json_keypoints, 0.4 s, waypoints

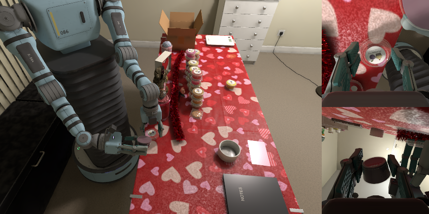R 564 -9 89, 63 76 -16, -78 60 -19, 50. L 511 77 47, 6 -5 -100, -46 -89 1, 64. Camera 977 -258 773, -55 46 -70, 64 77 0
{"right": {"points": [488.9, -100.0, 108.3, 591.2, -29.4, 95.7, 536.7, 12.4, 82.0]}, "left": {"points": [503.9, 83.1, 166.3, 492.1, 40.1, 47.2, 530.6, 114.9, 46.1]}}

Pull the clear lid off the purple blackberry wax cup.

{"right": {"points": [488.6, -99.8, 108.6, 588.7, -27.5, 95.4, 538.7, 10.9, 82.9]}, "left": {"points": [499.4, 74.8, 137.4, 483.0, 26.6, 16.9, 530.9, 119.1, 18.4]}}
